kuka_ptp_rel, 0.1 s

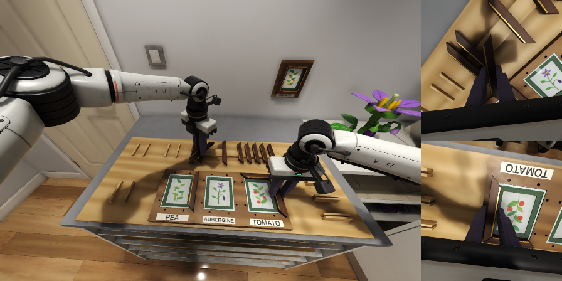R joints 75 53 -83 118 -100 90 65, 393 -214 38, 0 0 -100, 1 100 0, 25. L joints 102 11 -113 68 -71 75 14, 548 63 75, 1 -1 -100, -63 -78 0, 19. Torso joints 386. Base. Head 3 43. Camera 153 4 501, 73 3 -68, 4 -100 0

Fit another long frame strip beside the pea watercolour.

R: PTP_REL {A1 0.79, A2 -0.38, A3 0.59, A4 -0.17, A5 0.98, A6 0.91, A7 0.12}
R: GRIP(33.8)
L: PTP_REL {A1 0.30, A2 2.12, A3 0.34, A4 3.71, A5 -1.31, A6 -0.14, A7 -6.62}
L: GRIP(7.8)
